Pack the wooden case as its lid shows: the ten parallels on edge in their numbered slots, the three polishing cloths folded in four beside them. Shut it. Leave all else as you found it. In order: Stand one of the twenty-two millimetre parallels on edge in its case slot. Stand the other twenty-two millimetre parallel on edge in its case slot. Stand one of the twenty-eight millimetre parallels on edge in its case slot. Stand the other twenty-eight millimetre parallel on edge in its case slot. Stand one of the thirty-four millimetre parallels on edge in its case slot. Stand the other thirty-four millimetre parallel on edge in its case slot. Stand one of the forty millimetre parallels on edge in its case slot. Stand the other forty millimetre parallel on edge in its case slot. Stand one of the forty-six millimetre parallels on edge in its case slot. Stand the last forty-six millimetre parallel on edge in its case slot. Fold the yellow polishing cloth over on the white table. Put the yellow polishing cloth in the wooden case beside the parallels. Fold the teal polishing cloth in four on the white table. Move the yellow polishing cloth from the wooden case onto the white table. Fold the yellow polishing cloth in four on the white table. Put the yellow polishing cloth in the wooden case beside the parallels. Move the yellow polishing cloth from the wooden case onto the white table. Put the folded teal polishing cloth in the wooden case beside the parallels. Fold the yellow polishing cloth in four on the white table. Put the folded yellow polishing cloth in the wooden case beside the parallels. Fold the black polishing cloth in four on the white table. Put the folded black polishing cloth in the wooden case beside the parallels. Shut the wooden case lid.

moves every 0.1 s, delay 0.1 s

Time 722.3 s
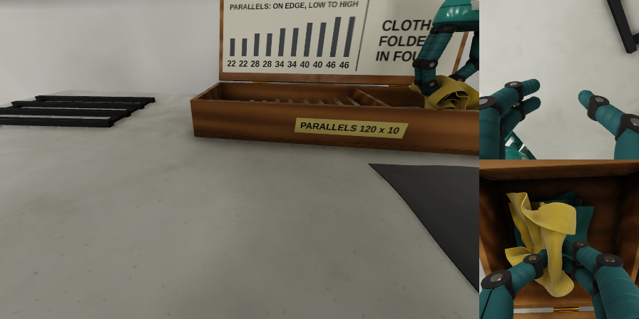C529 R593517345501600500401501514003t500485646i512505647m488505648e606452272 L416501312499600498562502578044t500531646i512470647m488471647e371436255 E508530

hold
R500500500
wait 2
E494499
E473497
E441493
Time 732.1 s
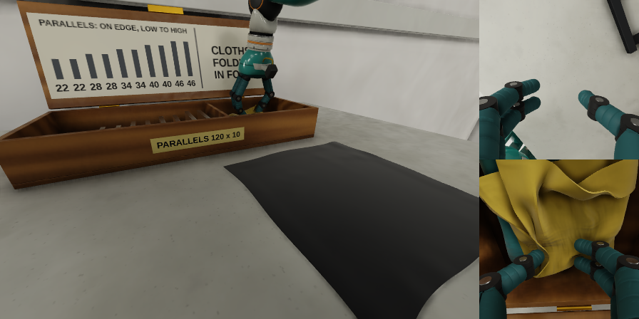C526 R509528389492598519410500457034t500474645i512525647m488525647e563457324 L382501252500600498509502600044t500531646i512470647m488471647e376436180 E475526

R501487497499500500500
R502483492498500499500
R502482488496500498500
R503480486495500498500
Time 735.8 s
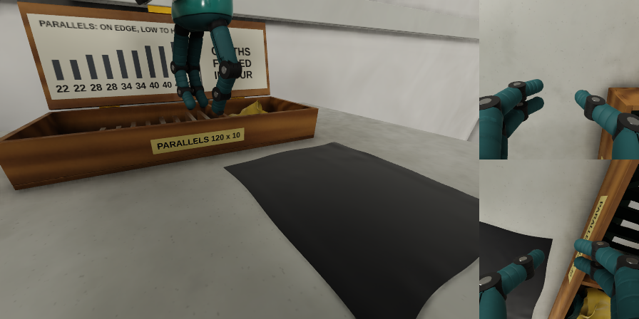C526 R488511324499600502432498573034t500474645i512525647m488525647e561437319 L424512279501600497465503594036t500527646i512474647m488475647e385427223 E475526

R490504476500516500500e487496499 L514503509500496500500
R491504480500514500500 L511502507501497500500
R493503484500511500500 L507501505501498500500
R495500490500507500500 L504501502
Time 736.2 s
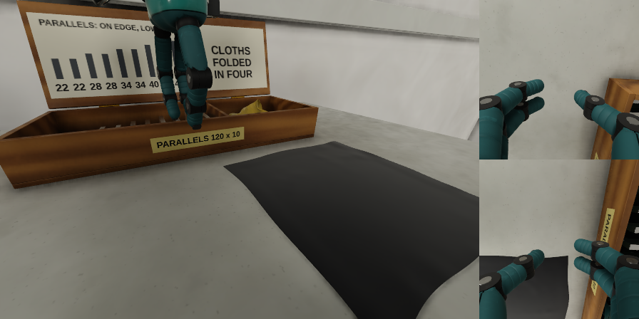C526 R483513314499600502451498587034t500474645i512525647m488525647e555435319 L430513283501600497459503591034t500526646i512475647m488475647e388426230 E475526

R497501495
L500500500
hold
R500499500500501501500 L500500500500499500500
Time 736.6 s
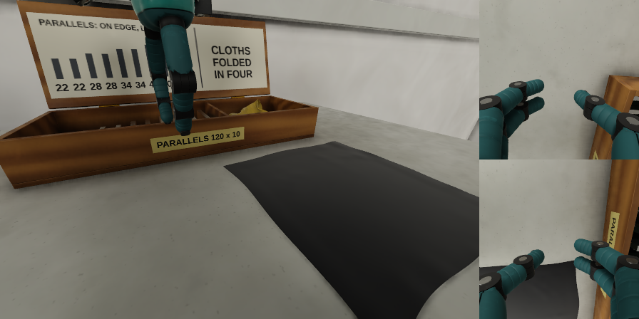C526 R481513312499600503457497590034t500474645i512525647m488525647e553434319 L431513284501600498458502591034t500526646i512475647m488475647e389426231 E475526

hold
R500500500500500500500
hold
B500498500
B500495500
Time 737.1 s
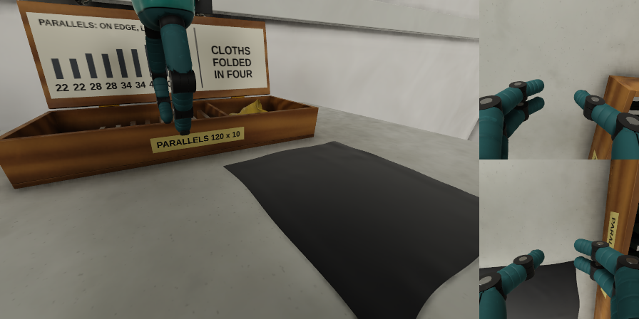C526 R481513312499600503458497591034t500474645i512525647m488525647e553434319 L431513284501600498457502590034t500526646i512475647m488475647e389426231 E475526

B500491500
B500487500
B500483500
B500479500
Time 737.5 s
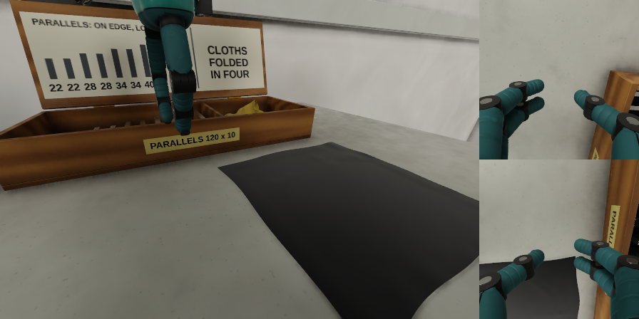C527 R481517311499600503458497591034t500474645i512525647m488525647e553438317 L431517283501600498458502591034t500526646i512475647m488475647e388430231 E475526

B500476500
B500474500
B500471500
B500469500
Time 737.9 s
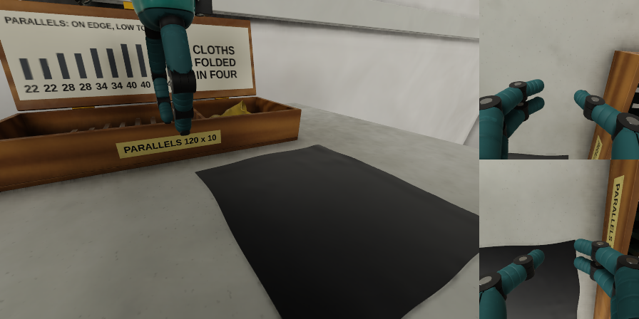C526 R484515311499600503458497591034t500474645i512525647m488525647e555436318 L434515283501600498458502591034t500526646i512475647m488475647e391429231 E475526

B500466500
B500465500
B500463500
B500463500
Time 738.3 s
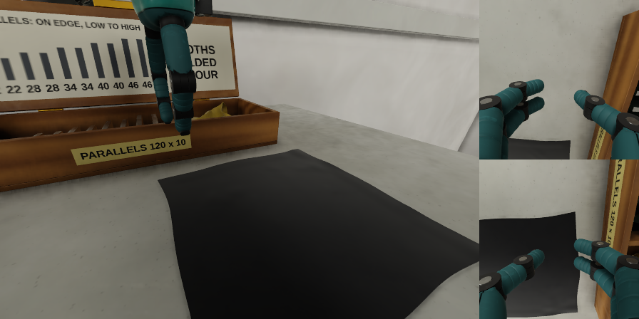C526 R484510312499600503458497591034t500474645i512525647m488525647e556431320 L434510285501600498457502590034t500526646i512475647m488475647e392423232 E475526

B500462500
B500463500
B500463499
B500463499
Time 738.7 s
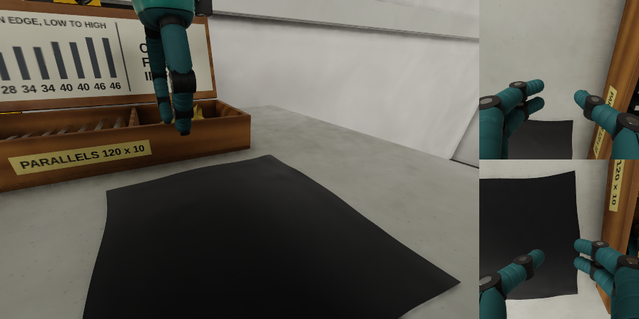C526 R483513313499600503459497591034t500474645i512525647m488525647e555434319 L433513286501600498458502591034t500526646i512475647m488475647e390426233 E475526

B500464500
B500465500
B500467500
B500469500
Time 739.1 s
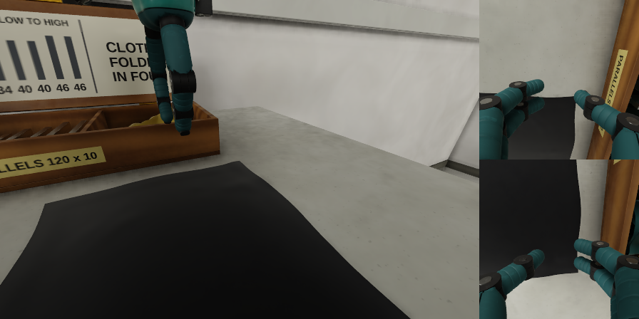C527 R482515312499600502456497590034t500474645i512525647m488525647e553436320 L432515283501600498456502590034t500526646i512475647m488475647e390428229 E475526

B500473500
B500476500
B500478500
B500481500
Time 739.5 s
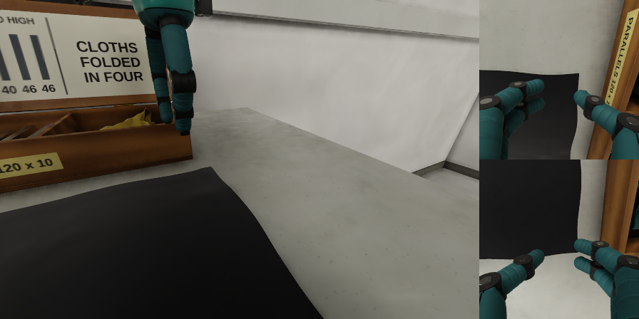C526 R483515312499600502458497591034t500474645i512525647m488525647e555436319 L433515285501600498458502591034t500526646i512475647m488475647e390428232 E475526

B500484500
B500488500
L499500500 B500493500
B500497500
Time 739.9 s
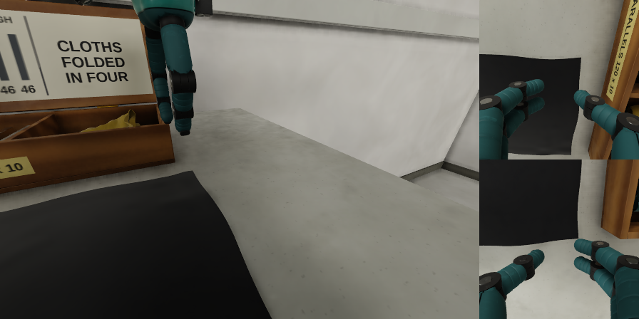C526 R482515311499600502457497590034t500474645i512525647m488525647e553436319 L432515283501600498457502590034t500526646i512475647m488475647e389428230 E475526

hold
hold
hold
hold
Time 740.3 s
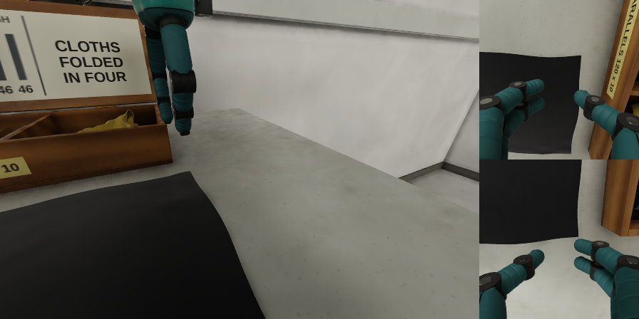C526 R481514310499600503457497590034t500474645i512525647m488525647e553435318 L432514282501600498457502590034t500526646i512475647m488475647e389427229 E475526

E511502
E536505
E569508
E595511
E605513
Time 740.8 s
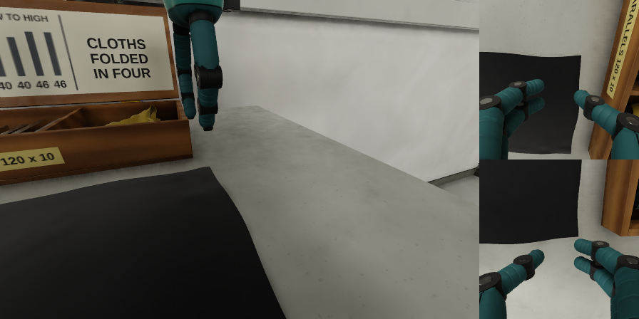C526 R489515312499600503465497594034t500474645i512525647m488525647e561436314 L437515289501600498465502594034t500526646i512475647m488475647e390428239 E482527

E593511
E563508
hold
hold
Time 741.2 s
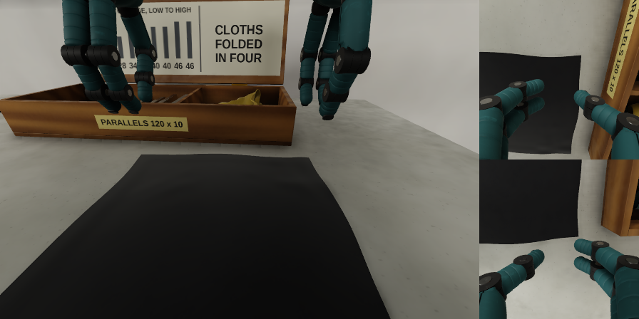C529 R525513312500600503503497600034t500474645i512525647m488525647e593434286 L468513310500600498502502600034t500526646i512475647m488475647e406426281 E505530

hold
hold
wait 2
R500501500 L500501500
R500503501 L500503500
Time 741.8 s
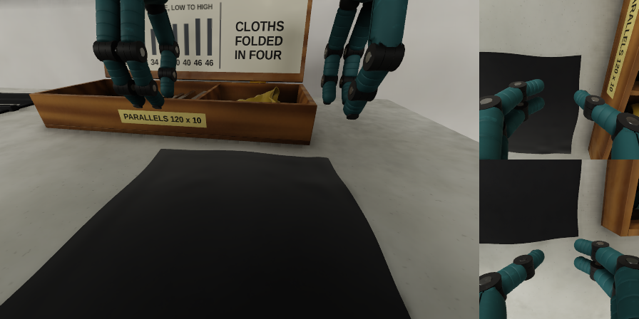C530 R534513308500600503514497599034t500474645i512525647m488525647e597434274 L477513312499600498514502599034t500526646i512475647m488475647e412426291 E508530

R499508501 L499508501
R498513502 L498513502
R498518503 L498518502
R498521504 L498522503
